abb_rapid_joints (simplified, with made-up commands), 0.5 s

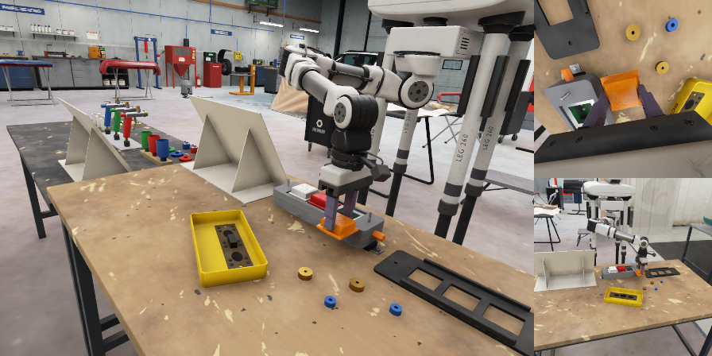R joints 37 99 -100 108 -84 77 -22, 706 127 98, 1 0 -100, 100 2 1, 51. Torso joints 682. Base. Camera 1222 463 407, -63 -69 -36, -75 65 6
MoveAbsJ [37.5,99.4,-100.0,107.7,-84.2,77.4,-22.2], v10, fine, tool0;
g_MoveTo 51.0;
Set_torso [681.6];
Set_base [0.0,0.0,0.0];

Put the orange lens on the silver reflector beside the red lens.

MoveAbsJ [49.7,103.3,-94.4,125.4,-81.6,78.7,-16.5], v200, fine, tool0;
g_MoveTo 45.0;
Set_base [0.0,-0.1,0.0];
